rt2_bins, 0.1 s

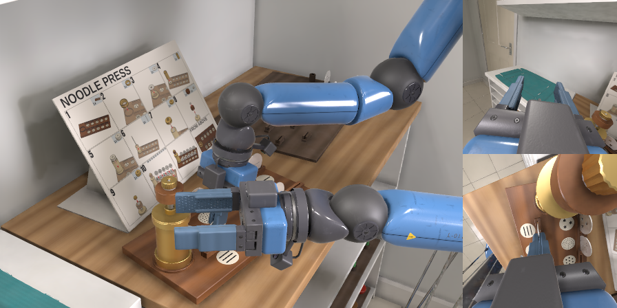R 539 96 93, 15 10 -98, 86 -50 8, 1. L 532 336 269, 97 25 0, 25 -97 -1, 63. Base. Camera 384 842 670, 15 -85 -50, -98 -18 1

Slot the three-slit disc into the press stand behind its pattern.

0 128 128 127 128 128 128 255 128 128 128 128 128 128 83 128 128 128
